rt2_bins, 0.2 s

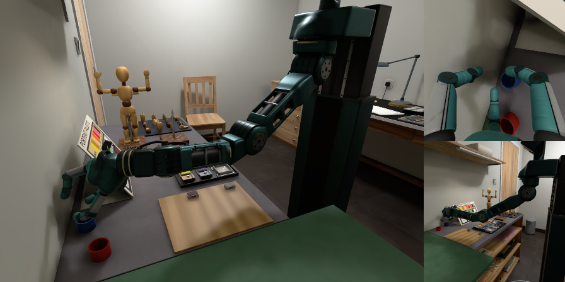R 822 -56 877, 63 -37 -68, -59 34 -73, 49, tips 0 -33 153, 28 16 153, -29 17 153. Base. Camera 795 501 1215, -50 -78 -37, -84 54 -1

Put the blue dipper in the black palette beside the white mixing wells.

0 129 128 121 128 128 128 170 128 128 128 128 128 128 128 128 128 128 128 128
